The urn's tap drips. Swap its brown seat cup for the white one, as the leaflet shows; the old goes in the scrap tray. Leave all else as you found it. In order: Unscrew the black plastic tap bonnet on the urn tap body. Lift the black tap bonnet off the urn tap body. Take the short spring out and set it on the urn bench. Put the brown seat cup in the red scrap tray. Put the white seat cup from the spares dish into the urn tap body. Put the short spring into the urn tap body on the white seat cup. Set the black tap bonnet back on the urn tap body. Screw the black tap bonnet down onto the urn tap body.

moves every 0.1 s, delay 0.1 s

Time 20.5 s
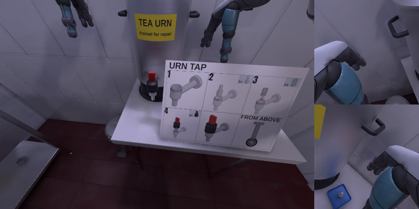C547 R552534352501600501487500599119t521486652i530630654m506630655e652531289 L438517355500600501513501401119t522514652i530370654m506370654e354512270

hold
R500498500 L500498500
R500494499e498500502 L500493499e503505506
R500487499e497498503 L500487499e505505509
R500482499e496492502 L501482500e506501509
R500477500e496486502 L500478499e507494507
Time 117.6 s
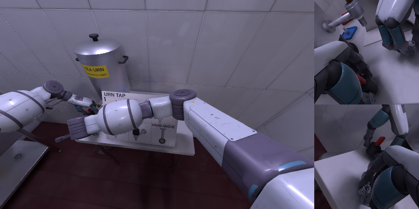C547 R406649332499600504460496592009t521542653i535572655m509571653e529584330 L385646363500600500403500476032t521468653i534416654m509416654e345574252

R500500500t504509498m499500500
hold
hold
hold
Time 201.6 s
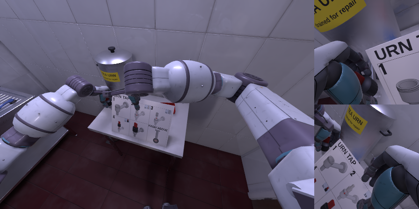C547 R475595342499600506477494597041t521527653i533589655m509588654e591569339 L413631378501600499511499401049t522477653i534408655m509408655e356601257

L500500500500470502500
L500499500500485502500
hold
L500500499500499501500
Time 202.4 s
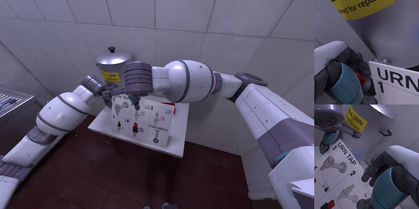C547 R475595342499600506477494597041t521527653i533589655m509588654e591569339 L414630378500600500554500416048t522476653i533408655m509408655e365608263

Lt500494500i500505500
L500500500500501500500t500495500i500506500m500505500
L500500500500501500500t500495500i500506500m500505500
L500500500500502500500t500501500i500506500m500505500
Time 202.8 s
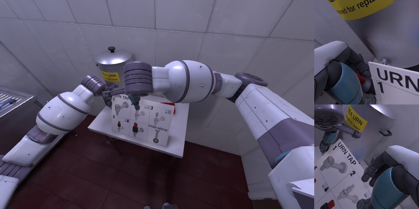C547 R475595342499600506477494597041t521527653i533589655m509588654e591569339 L414630378500600499553500415036t521470654i534415655m509414655e365608264

L500500500500504500500t500497499i500502499m500502499
L500501500500509500500t501488497i499505498m500504498
L500501500500521499500t502479495i499508498m499507497
L499500500500534499500t502478495i499510498m499509497
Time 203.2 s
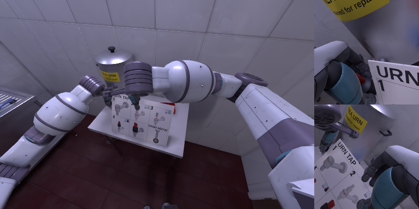C547 R475595342499600506477494597041t521527653i533589655m509588654e591569338 L414631378499600499545499411034t522470653i533416654m509415654e363607262

L499500500500543499500e472474479
L499501500500548499500m500509497e471467484
L499500501500548498500t501479494i499510497
L499501501500546498500
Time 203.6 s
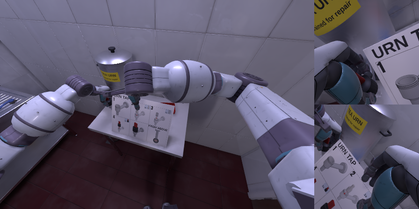C547 R475595343499600506477494597041t521527653i533589655m509588654e591568339 L414631379498600499486499401032t522468653i534416655m508416654e354598256

L500500502500542498500
L500500502500529498500
hold
L500500501
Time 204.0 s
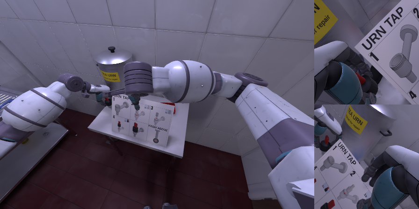C547 R475595342499600506477494597041t521527653i533589655m509588654e591569339 L414631379500600500441500419032t523469653i534417654m509417654e351592257

hold
hold
L500500501500499500500t500488498i499505499m500504499
L499500501500498500500t500499500i500501500m500501500
L499500501500497500500t500501500i500499500m500499500
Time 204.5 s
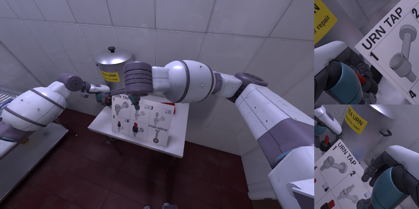C547 R475595342499600506477494597041t521527653i533589655m509588654e591569339 L414631379500600500441500419033t523470653i534417654m509416654e351592257

L499500501500495500500
L499500501500491500500t500500499i500499500m500499500
L499500501500485500500i500499500m500499500
L500500500500473501500t500503500i500495500m500495500e510521495
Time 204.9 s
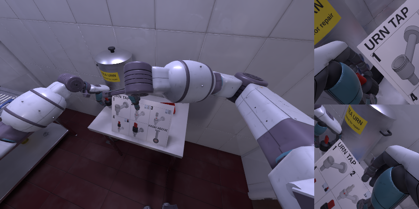C547 R475595342499600506477494597041t521527653i533589655m509588654e591569338 L413631379500600500452500412037t523472653i534415654m509415654e350592255

L501500499500461501500t499505500i499492500m500493500e518533496
L502502498500452501500t499506500
L501500499500448501500t499503500i500497500
L501499500501450502500t499500500
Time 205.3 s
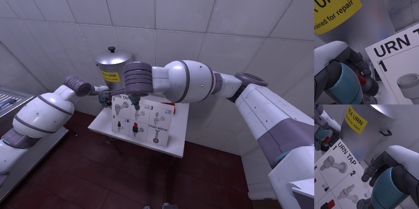C547 R475595342499600506477494597041t521527653i533589655m509588654e591569339 L413631379501600499502499400049t522477653i533407655m509408654e356602255

L502500500501458502500
L501500500500469502500t500499500
L501500499500484502500
hold
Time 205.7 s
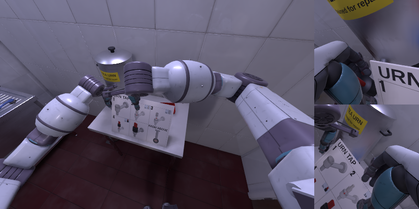C547 R475595342499600506477494597041t521527653i533589655m509588654e591569338 L413631378501600500553500415049t521477653i534407655m509408654e365610262

hold
L500500500499500500500
hold
hold
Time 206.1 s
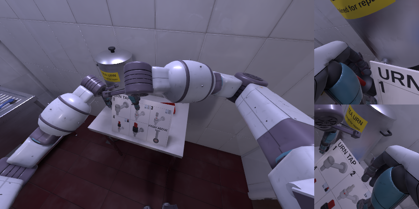C547 R475595342499600506477494597041t521527653i533589655m509588654e591569339 L413631378500600500554500416049t521477653i534407655m509408654e367611263

Lt500499500i500501500
L500500500500501500500t500496500i500504500m500504500
Lt500495500i500505500
L500500500500501500500i500505500m500504500
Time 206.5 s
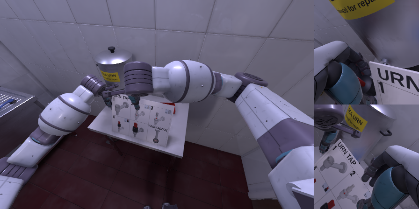C547 R475595342499600506477494597041t521527653i533589655m509588654e591569339 L413631378500600499553500415042t521473653i534411655m509411654e367611263

L500500500500501500500t500496500i500505500m500504500
L500500500500502500500t500497500i500505500m500504500
L500500500500504500500t500497500i500505500m500504500
L500500500500509500500t500501500i499500500m500504500
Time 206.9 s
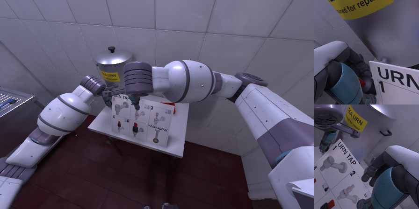C547 R475595342499600506477494597041t521527653i533589655m509588654e591569338 L413631378500600499552500414036t522471653i534415655m509415654e366611263

L500501500500521500500t500497500i499502500m500501500
L500501500500534499500t501488498i499506499m500504499
L499501500500543499500t501481496i499510498m500506498e471475480
L499501500500548498500t501479495i499511497m500508497e469467484
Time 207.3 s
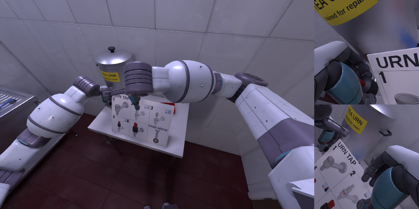C547 R475595342498600506477494597041t521527653i533589655m509588654e591569339 L413631379499600499512499401033t522469653i533416655m509416654e358604257

L499501501500548498500
L499500502500546498500t501479495i499512497m500510497
L499500502500543498500
L499500502500529498500t501478494
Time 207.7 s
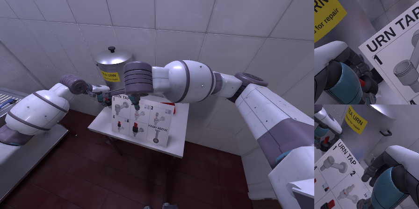C547 R475595342499600506477494597041t521527653i533589655m509588654e591569339 L413631379499600500450499414032t522469653i534417655m509417654e352595256

hold
hold
hold
L500500500500500500500
hold
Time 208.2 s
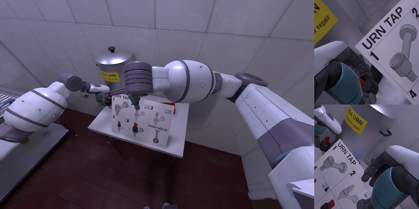C547 R475595342499600506477494597041t521527653i533589655m509588654e591569339 L413631379500600500441500420032t522469653i534417655m509417654e352594257

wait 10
L500500501500499500500t500481495i498510497m500508497
L500500501499498500500t500492498i499504499m500503499
L500500501499497500500t500501500i500499500m500499500
L500500501500495500500
